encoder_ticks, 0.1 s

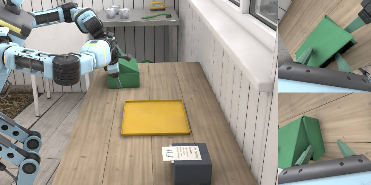R joints 113 40 -84 100 80 -65 70, 581 -120 72, 27 37 -89, -11 -91 -41, 81. L joints 128 18 -95 96 68 -78 14, 589 19 123, 47 -5 -88, -82 -38 -42, 75. Torso joints 330. Base. Camera 350 -1670 669, 19 90 -40, 97 -22 -3
3333,2508,1094,3191,2961,1313,2846,81,3506,2248,965,3142,2822,1162,2206,75,330,0,0,2048

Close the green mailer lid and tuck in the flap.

3332,2488,1071,3172,2944,1291,2851,79,3493,2247,967,3127,2840,1163,2196,78,330,0,0,2048
